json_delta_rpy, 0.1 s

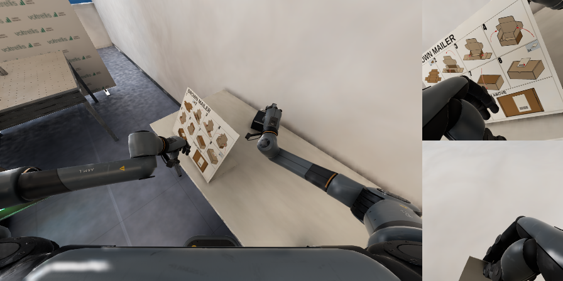R 695 -289 207, 89 -22 -40, 36 -21 91, 0, tips 17 40 123, 24 51 124, 6 55 124, -14 43 56. L 454 128 153, 0 -1 -100, -87 50 0, 36, tips 16 -20 124, 26 -73 125, 6 -73 124, -15 -73 121. Base. Head 0 51. Camera 126 0 672, 63 0 -78, 0 -100 0

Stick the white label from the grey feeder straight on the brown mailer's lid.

{}
